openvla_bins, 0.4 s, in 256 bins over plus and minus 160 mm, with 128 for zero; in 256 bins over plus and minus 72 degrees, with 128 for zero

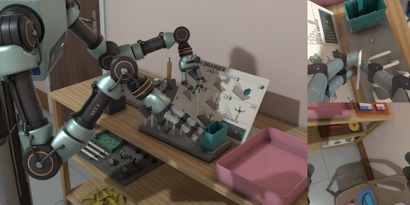R 76 83 973, 64 72 26, 43 -6 -90, 126, tips 0 -75 146, 12 74 147, -12 74 147. L 174 -55 1545, 25 97 3, -88 24 -40, 0, tips 0 9 145, 12 -7 147, -12 -7 147. Base. Camera 1606, 1 -90 -43

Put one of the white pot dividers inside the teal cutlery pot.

128 128 128 128 128 128 255 128 128 128 128 128 128 128 128 128 169 142 65 131 106 125 0 128 128 128 128 128 128 128 128 128 128 128 128
